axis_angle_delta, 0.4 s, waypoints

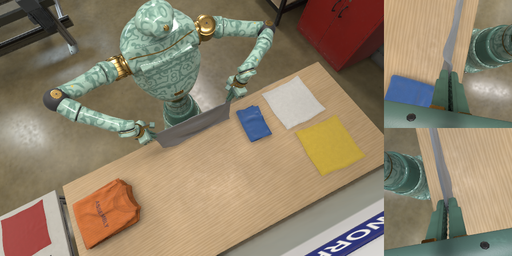R 351 -231 1134, 1 37 -93, 100 -1 1, 5. L 351 216 1132, 0 -38 -93, -100 1 -1, 3. Base. Camera 814 -129 2189, -36 8 -93, 44 89 -9

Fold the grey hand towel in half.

right position: 0.0 0.1 -2.1; rotation: -0.21 0.98 -0.03 0.2; gripper: 0.7
left position: -0.1 0.1 -2.1; rotation: 0.76 0.64 0.12 0.7; gripper: 0.0
base: 0.0 0.0 0.0
